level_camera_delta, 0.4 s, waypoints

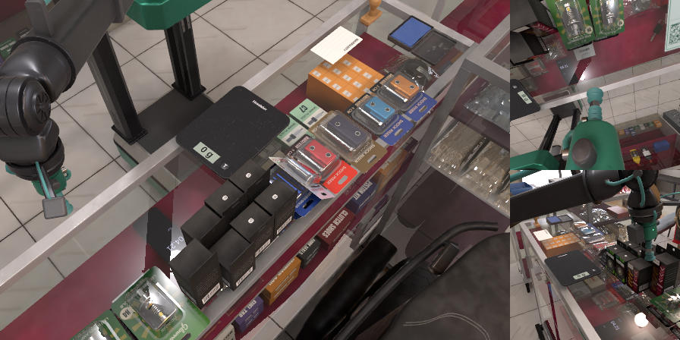R -281 584 300, 0 98 -18, -72 -12 -68, 40. Camera 820, 0 85 53, 100 1 0

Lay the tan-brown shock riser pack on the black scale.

R616513577477481500500
